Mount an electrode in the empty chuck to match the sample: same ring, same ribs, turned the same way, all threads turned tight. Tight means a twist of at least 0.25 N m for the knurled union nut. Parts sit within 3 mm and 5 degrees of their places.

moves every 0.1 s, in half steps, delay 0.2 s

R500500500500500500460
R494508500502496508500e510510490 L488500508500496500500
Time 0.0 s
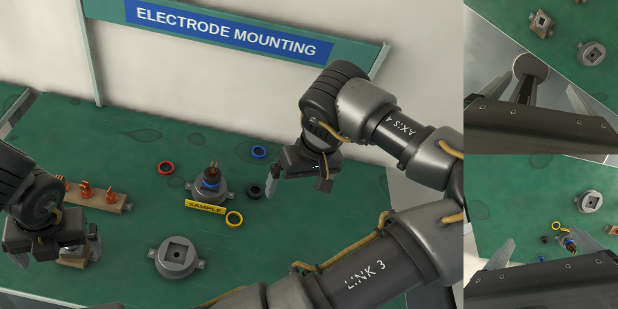C550 R557651356500600500403500476110e585570303 L447663317500600500597500524110e390570320

R488518498506488520500e526526476 L468500520500488500500
R482526498510482528500e542546466 L446500534500482500500
R482528498512482530500 L430500544500476500500
R482528498514482528500 L418500548500472500500
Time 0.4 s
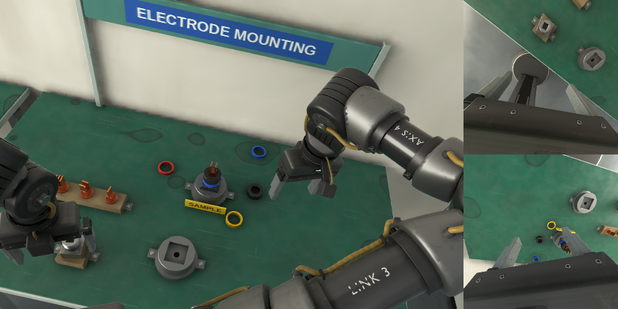C550 R555655356487599503406489469070e590575298 L441663321500600500595500531110e383570320

R480526500514482528500e542580470 L406500550500470500500
R480526500514482528500e536574468 L400500546500470500500
R480526498514482528500e528564468 L398500538500468500500
R478526498516484528500 L394498532500468502500
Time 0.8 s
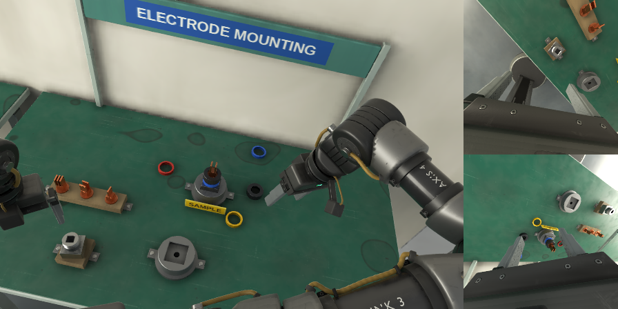C550 R551661356466593510415474455070e600592292 L422663331500600500586500551110e365572319

R480524498518484526500 L394498526500468502500
R470526496520482524500 L394500522502468500500
R454528494520480522500 L392502516502468500500
R432530494520480514500 L396500508500470500500e428502456
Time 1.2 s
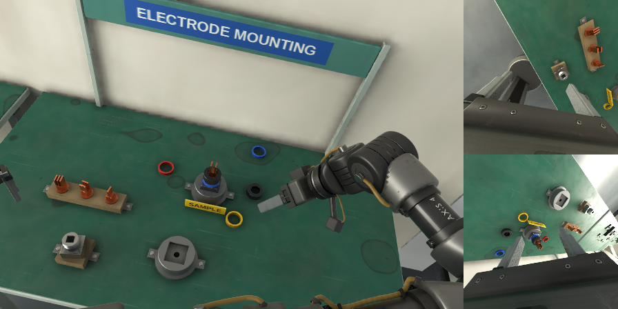C550 R546666356446583516428465440070e603599284 L400663337500600500571500570110e345575313

R412530494518480502500 L404500504500474502500e442486452
R400530492514480492500 L422500502500478502500e458484458
R398528492510480486500 L440498500500482500500e466494468
R400528492508480482500 L460498500500488500500
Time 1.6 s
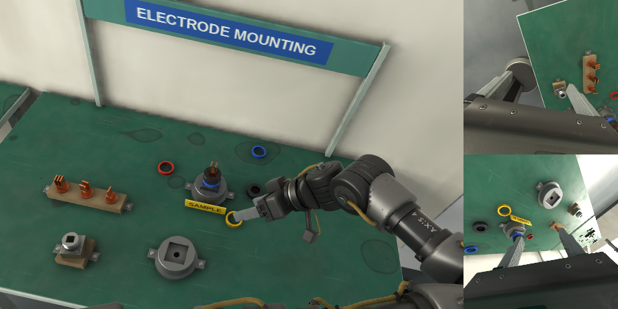C550 R529673354441579517440471426070e603607290 L380663338500600500556500583110e332574303

R400528492508480478500e450636632
R400530492508480476500e422616648
R400526494508478476500e404564652
R400526492506478476500e392504646
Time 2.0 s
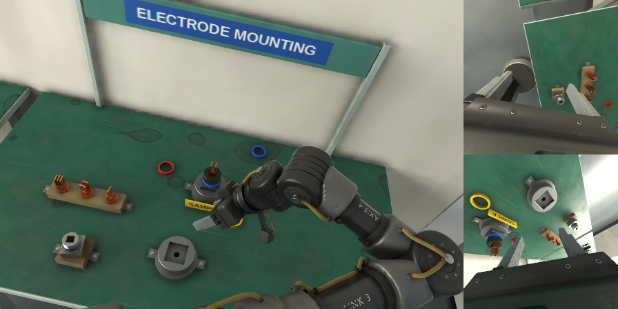C550 R507679352451586514448484416070e593633316 L375663338500600500552500585110e329574300

R398526492504478476500e386464636
R400524490504478476500e374448624
R402524490502476476500e360448610
R402526490502476478500e348448594
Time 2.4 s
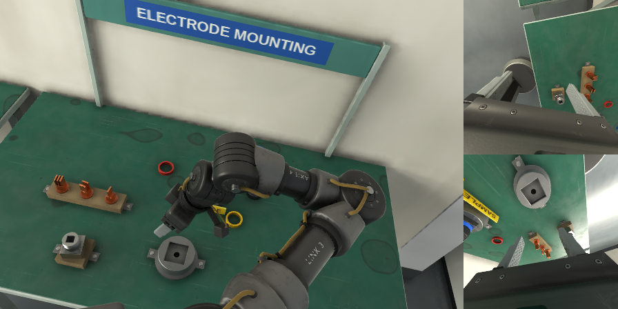C550 R485685351464593511461496408070e569629345 L374663338500600500552500585110e329574300

R402526490500476478500e346446574 L500500500
R400526488500476478500e342440558
R402526490500476478500e338440538
R402524490498476480500e344438520
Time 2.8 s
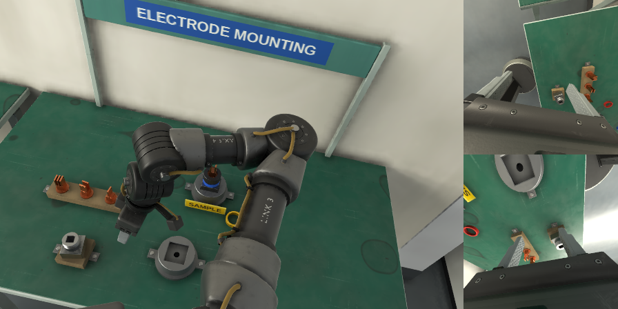C550 R464691349479598506478501402070e535618362 L375663338500600500552500585110e329574300

R404524490496476482500e346438502
R412522492498478482500e358458492
R424518492498480486500e384474486
R440514492498484488500e406480482
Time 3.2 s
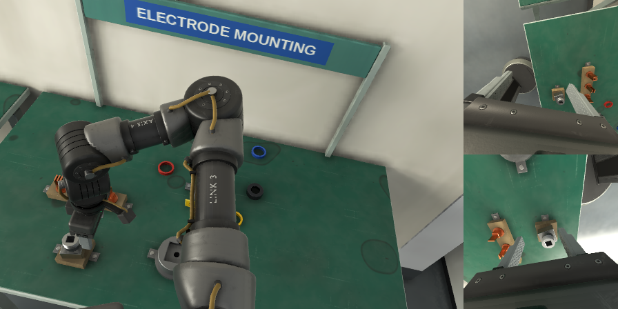C550 R444696347493600502495502400070e502606364 L374663338500600500552500585110e329574301

R456510496498488492500e430482482
R474506498498494496500
hold
R500500500500500500500
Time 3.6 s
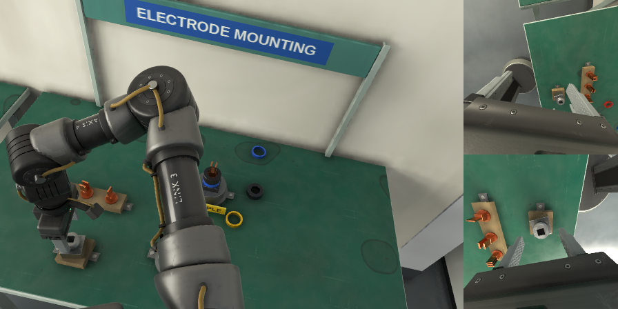C550 R434698346500600500504500400070e487603360 L374663338500600500552500585110e329574301

hold
hold
R500510500500498500500
R500528500
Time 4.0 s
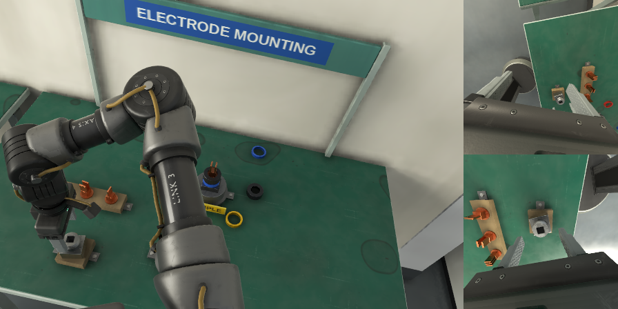C550 R434698346500600500505500400070e487603360 L375663338500600500552500585110e329574300

R500542500500498500500
R500550500
R500550500
R500546500
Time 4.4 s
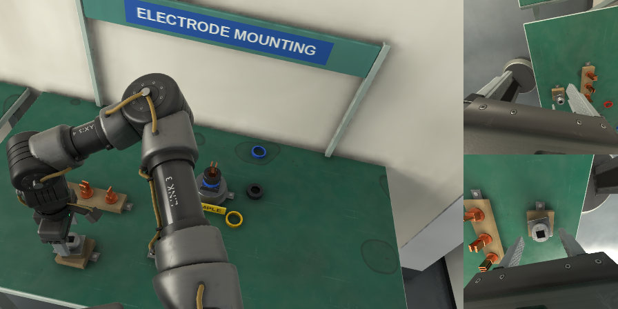C550 R434706346500600500506500400070e486609361 L374663338500600500552500585110e329574300

R500534500
R500526500
R500516498
hold
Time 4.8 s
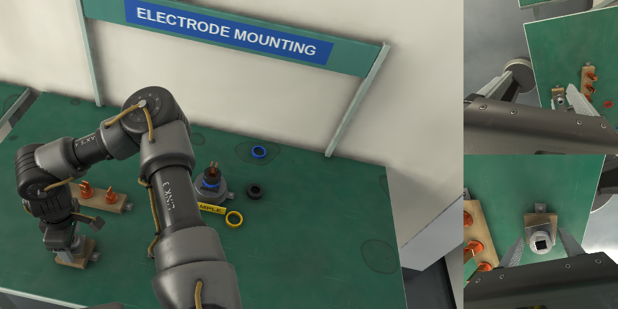C550 R434714346500600500506500400070e485616361 L374663338500600500552500585110e329574300

R500500500
R500500500500500500460
R500500500500500500460
R500500500500500500460
R500500500500500500460
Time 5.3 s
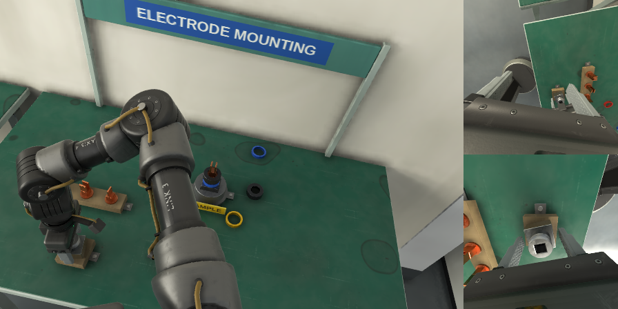C550 R434715346500600500506500400065e484616361 L374663338500600500552500585110e329574300

R500500500500500500490
R500500500500500500490
R500500500500500500490
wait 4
R502476500
R504452500e510456500
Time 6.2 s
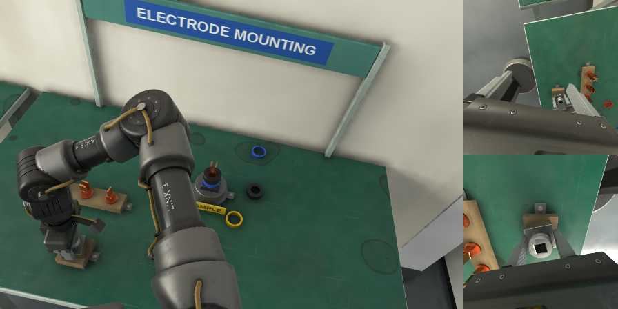C550 R434715346500600500506500400050e484616361 L374663338500600500552500585110e329574300

R514434500
R530436498500502500500
R562446498500506500500
R592466498500510500500
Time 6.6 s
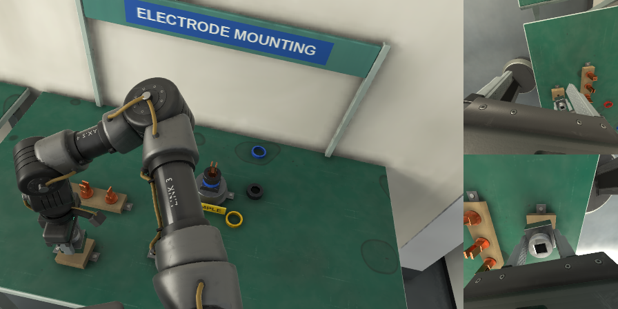C550 R437705346500600500505500400050e489607361 L374663338500600500552500585110e329574300

R608480500500512500500
R610484500500512500500e602482504
R608484498500510500500e600482496
R608484496500510498500e606488492
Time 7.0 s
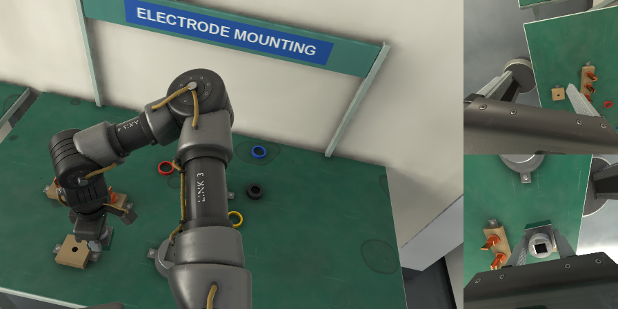C550 R458700346499600500497500400050e509603363 L375663338500600500552500585110e329574300

R608488496500512498500e610494486
R606490500500512500500e612496478
R598502500498510500500e600504474
R586512498500508500500e588514474
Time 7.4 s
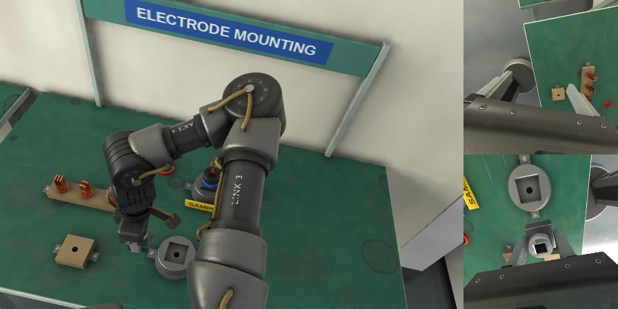C550 R481698346500600500489500401050e533602361 L374663338500600500552500585110e329574300

R568516498500506498500e566518478
R548512498500504498500e548514482
R526506498e526506490
R506498498500502500500e508500496
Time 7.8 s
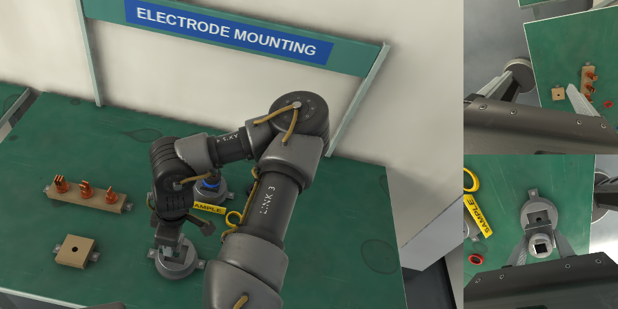C550 R496702346500600500485500401050e549606356 L375663338500600500552500585110e329574300

Re500496500
hold
hold
R500500500
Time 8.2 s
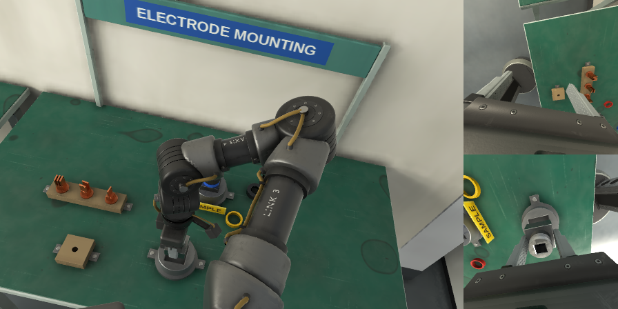C550 R497702346500600500484500401050e550606356 L374663338500600500552500585110e329574300

R500504502
R500512500
R500518498
R500520498
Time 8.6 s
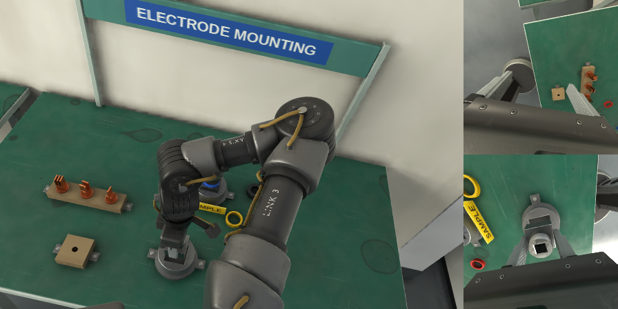C550 R497704346500600500484500401050e550607356 L375663338500600500552500585110e329574301

R498520500
R500520498
R500518498
R500514498
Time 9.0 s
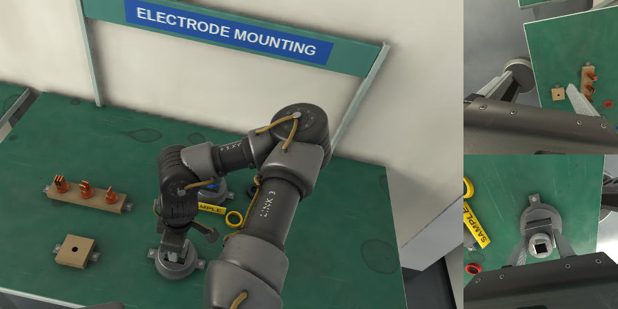C550 R497710346500600500484500401050e549612357 L375663338500600500552500585110e329574301

R498510500
R500506500
R500502500
R500500500
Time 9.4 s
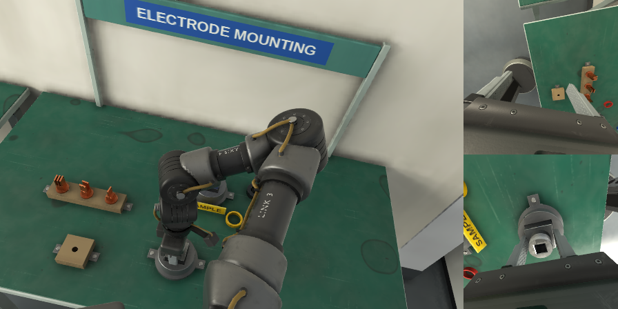C550 R497713346500600500484500401050e549615357 L375663338500600500552500585110e329574301

R498498500
hold
hold
R500502500502500500520
hold
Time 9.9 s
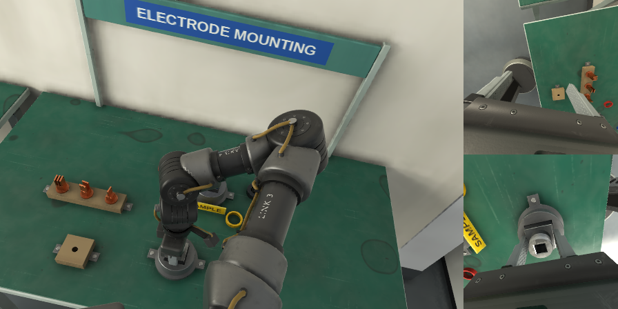C550 R497713346500600500484500401050e549615357 L375663338500600500552500585110e329574301

R500502500500500500500
hold
hold
hold
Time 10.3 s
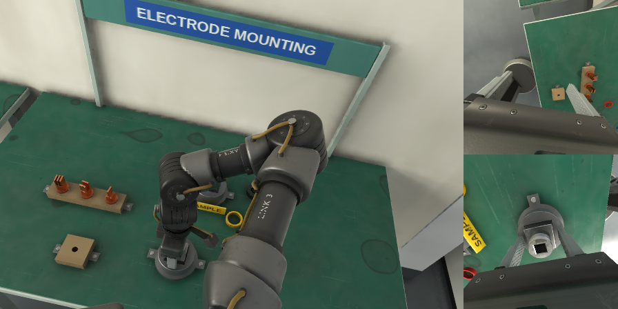C550 R497714346500600500484500401070e549616357 L374663338500600500552500585110e329574301

R500486498e496482500
R500462498
R500438502500498500500
R502418504
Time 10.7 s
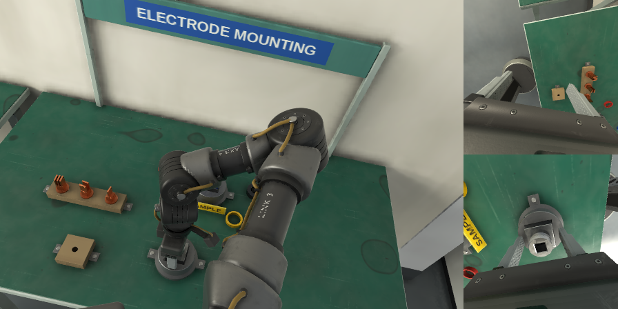C550 R497710346500600500484500401070e549612357 L374663338500600500552500585110e329574300

R514418520500492496500
R532434546498482492500
R546454572498474490500
R554464588500468488500e522464480
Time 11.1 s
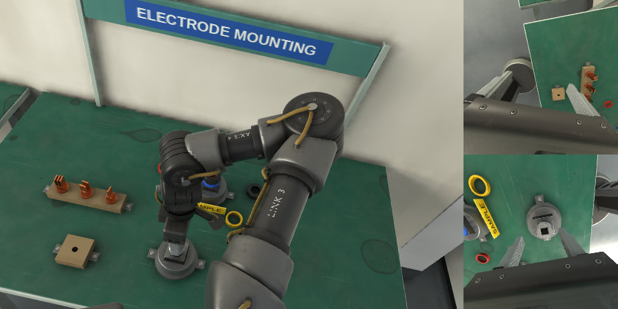C550 R500694351502600500491501400070e553600353 L374663338500600500552500585110e329574301

R560468592500466488500e508454482
R560466594502464488500e500458486
R558468594504464486500e496474494
R560474596504464486500e494484498
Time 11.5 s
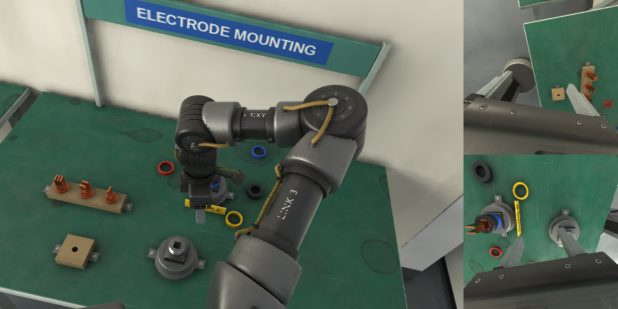C550 R512687370510600501516500401070e556592349 L375663338500600500552500585110e329574300

R560482600504464486500e490490502
R562492602506464486500e488498506
R562508600508464488500
R558526596508464488500
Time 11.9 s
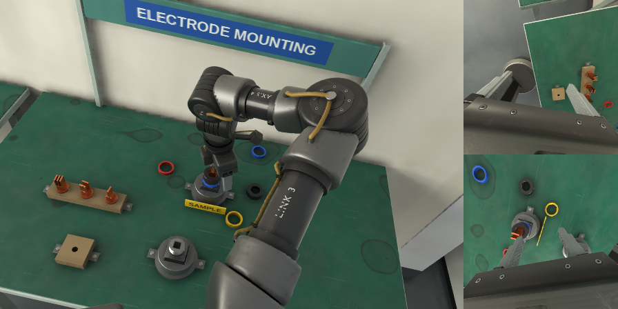C550 R525682391517598507541500409070e555590349 L375663338500600500552500585110e329574300

R554544592508466488500
R552554590510468490500e496560520
R552560588510468490500e506578516
R552562586510468492500e504586516
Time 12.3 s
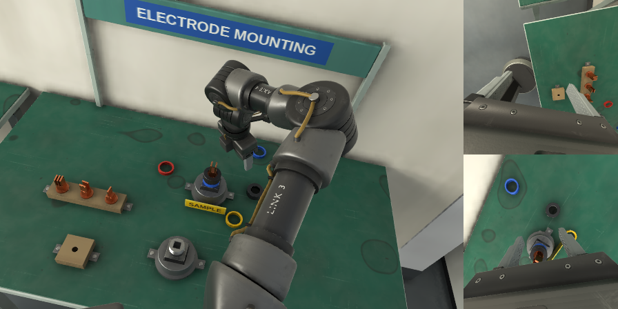C550 R536690411521596517563500422070e552598353 L374663338500600500552500585110e329574300

R552562586510468492500e496580514
R552562586510468492500e486574514
R546560584512470492500e476566516
R542556576512474494500
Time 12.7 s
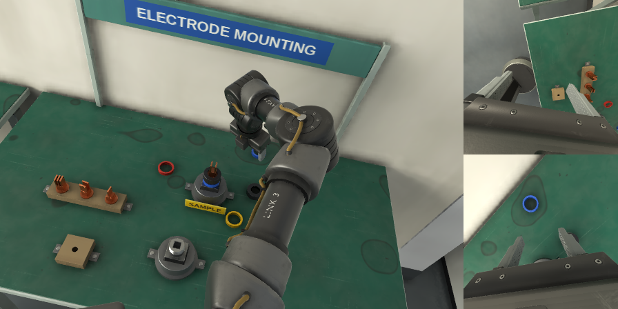C550 R547703429521594527579500439070e551615357 L375663338500600500552500585110e329574300

R534548564510476494500
R528538550508482496500
R518524534506488498500
R508512516
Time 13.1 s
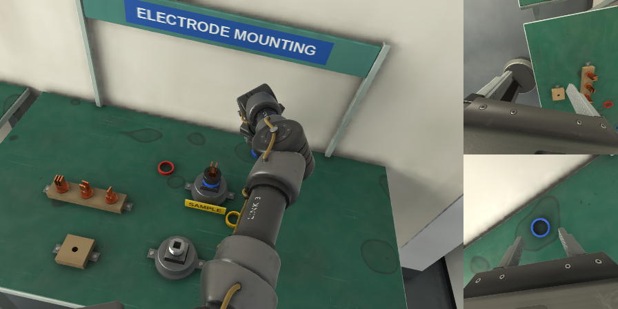C550 R555713443519591536588500453070e542627360 L375663338500600500552500585110e329574301

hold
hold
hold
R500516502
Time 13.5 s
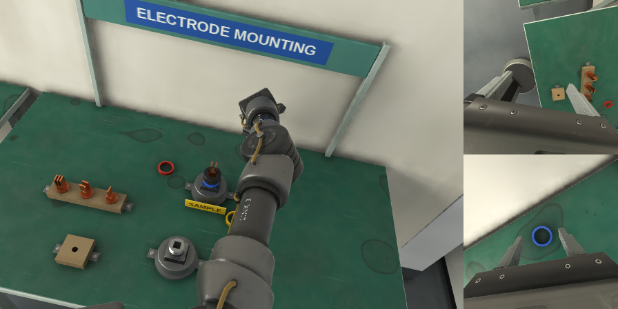C550 R556714445519591538589500455070e540629360 L374663338500600500552500585110e329574301

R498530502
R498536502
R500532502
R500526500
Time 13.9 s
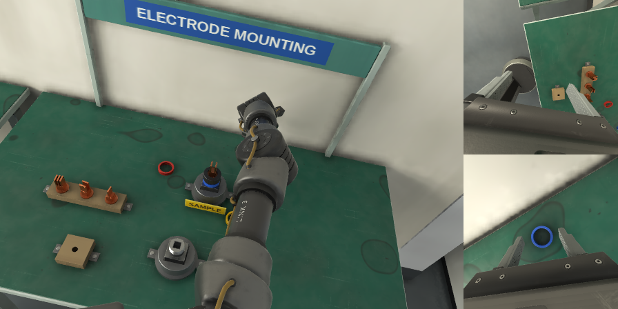C550 R556719445518591538589500455070e537634360 L375663338500600500552500585110e329574301

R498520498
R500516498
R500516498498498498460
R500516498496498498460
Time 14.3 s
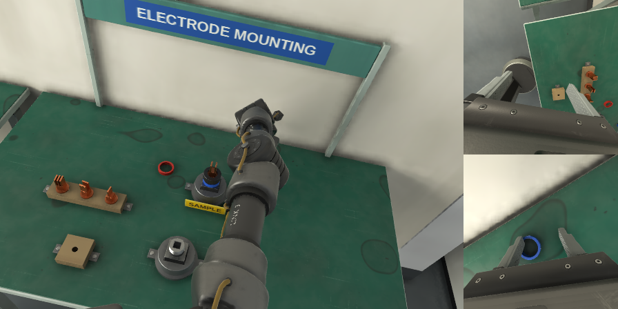C550 R556722445518590539589502455070e535638360 L374663337500600500552500585110e329574301

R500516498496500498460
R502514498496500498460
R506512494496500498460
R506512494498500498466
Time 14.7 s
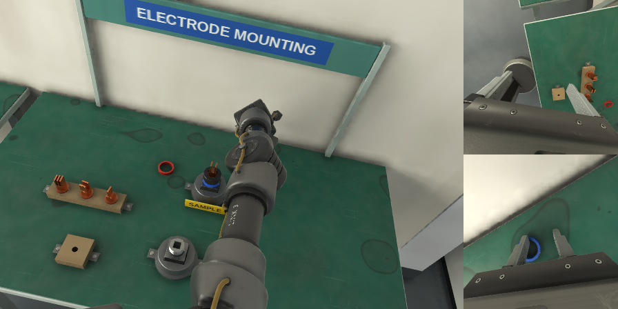C550 R555722446517590539590502456034e534639361 L374663338500600500552500585110e329574301

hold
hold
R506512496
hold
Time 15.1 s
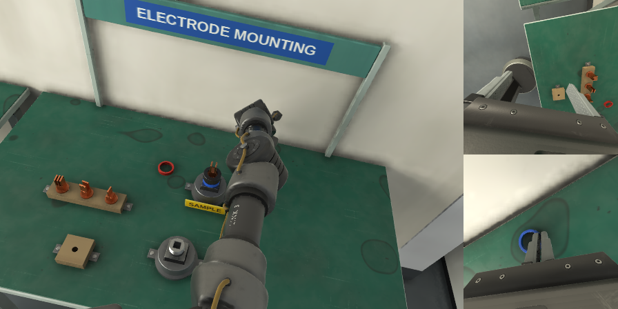C550 R555722446518590539590502456004e535638360 L374663338500600500552500585110e329574301

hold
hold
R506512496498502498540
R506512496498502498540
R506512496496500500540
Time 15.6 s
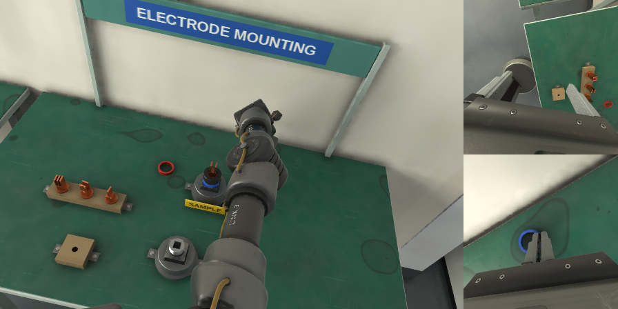C550 R555722446518590539590501456004e535638360 L374663338500600500552500585110e329574301

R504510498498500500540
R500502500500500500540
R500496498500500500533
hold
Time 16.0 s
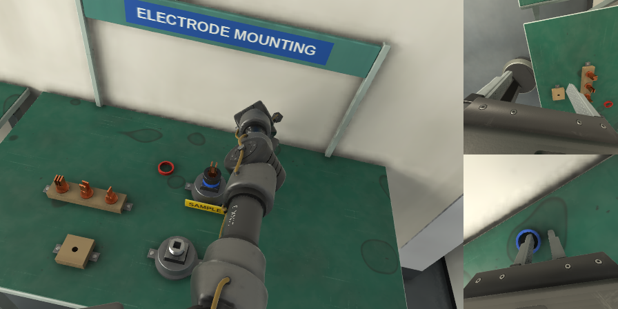C550 R556724445518591538590500456044e534639360 L375663338500600500552500585110e329574301

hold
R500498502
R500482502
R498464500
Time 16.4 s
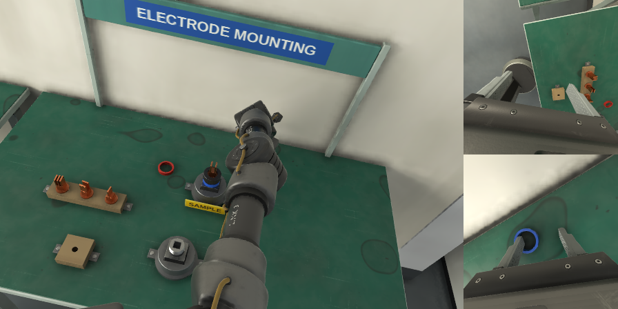C550 R556724445518591538590500456070e534639360 L374663338500600500552500585110e329574301

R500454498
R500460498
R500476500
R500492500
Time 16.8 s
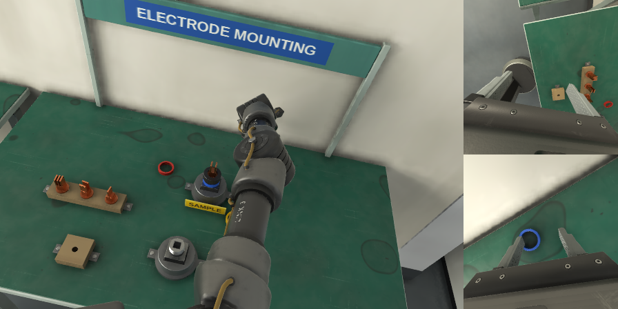C550 R556716445518591538590500456070e539631360 L374663338500600500552500585110e329574301

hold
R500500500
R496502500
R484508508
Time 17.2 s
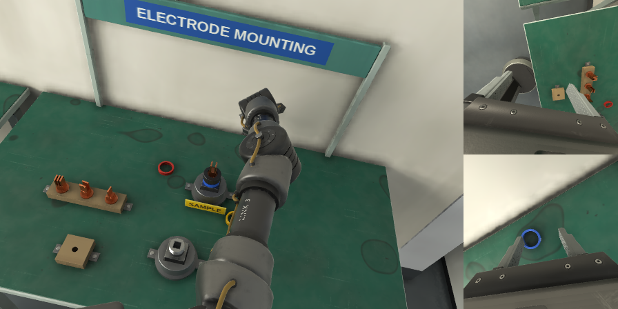C550 R556714445518591538590500456070e539630360 L374663338500600500552500585110e329574301

R470518516
R468530516
R476536512e432562502
R488534506e452556496
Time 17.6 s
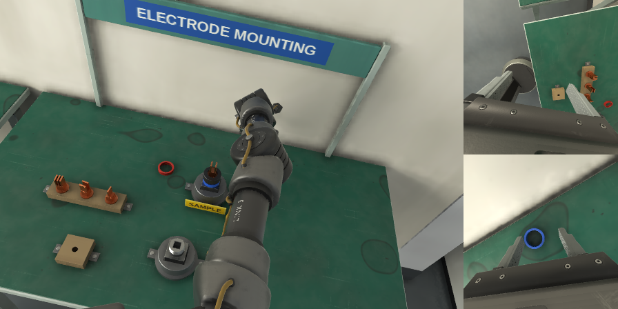C550 R552717447518591538590501456070e530637362 L375663338500600500552500585110e329574301

R496526502
R500514500
hold
hold
